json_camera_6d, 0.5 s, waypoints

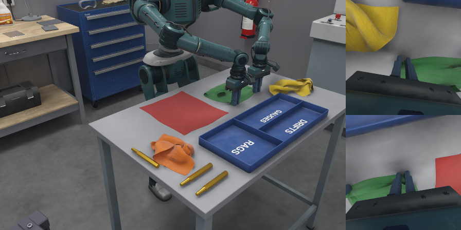R 282 -58 1417, 2 87 50, -71 37 -60, 11. L 405 -122 1526, 2 88 48, -83 28 -48, 12. Base. Camera 665, -2 -87 -49
{"right": {"position": [0.282, -0.058, 1.417], "rotation": [0.707, 0.340, -0.620, -0.707, 0.368, -0.604], "gripper": 0.011}, "left": {"position": [0.405, -0.122, 1.526], "rotation": [0.553, 0.390, -0.736, -0.833, 0.278, -0.479], "gripper": 0.012}, "base": [0.000, 0.000, 0.000]}

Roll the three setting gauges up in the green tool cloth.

{"right": {"position": [0.283, -0.055, 1.420], "rotation": [0.707, 0.341, -0.619, -0.707, 0.369, -0.604], "gripper": 0.009}, "left": {"position": [0.405, -0.119, 1.528], "rotation": [0.554, 0.390, -0.736, -0.833, 0.277, -0.479], "gripper": 0.009}, "base": [0.000, 0.000, 0.000]}
